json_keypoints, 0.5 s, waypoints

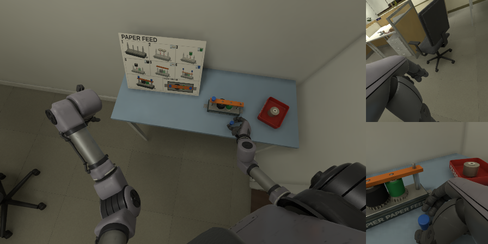R 308 -401 22, 64 9 -77, 14 -99 0, 35, tips 15 22 124, 23 72 126, 5 72 125, -11 40 66, -27 38 60. L 578 219 239, 14 0 -99, -3 -100 0, 96, tips 15 12 123, 26 -105 124, 5 -106 125, -16 -106 122, -40 -102 103. Base. Camera 205 -27 887, 27 -16 -95, -51 -86 0
{"right": {"points": [231.7, -411.7, 113.7, 304.3, -374.1, 21.7, 311.8, -428.2, 21.7], "thumb": [15.2, 22.0, 124.2], "index": [22.7, 71.7, 125.5], "middle": [5.0, 71.7, 124.9], "ring": [-11.3, 40.4, 66.1], "little": [-27.1, 37.8, 59.6]}, "left": {"points": [562.0, 219.8, 357.8, 576.3, 161.3, 238.9, 580.3, 277.3, 238.9], "thumb": [15.0, 12.0, 123.1], "index": [25.9, -105.4, 124.4], "middle": [5.0, -106.2, 125.3], "ring": [-16.1, -106.4, 121.7], "little": [-39.7, -102.0, 103.2]}, "base": [0.0, 0.0, 0.000]}

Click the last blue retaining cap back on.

{"right": {"points": [231.6, -411.7, 113.4, 305.0, -380.3, 21.4, 310.8, -421.8, 21.4], "thumb": [15.2, 28.8, 124.2], "index": [21.4, 62.3, 125.6], "middle": [5.0, 65.6, 125.0], "ring": [-11.4, 40.4, 66.2], "little": [-27.1, 37.8, 59.7]}, "left": {"points": [562.0, 219.8, 357.7, 576.3, 161.3, 238.8, 580.3, 277.2, 238.8]}, "base": [0.1, -0.1, 0.000]}
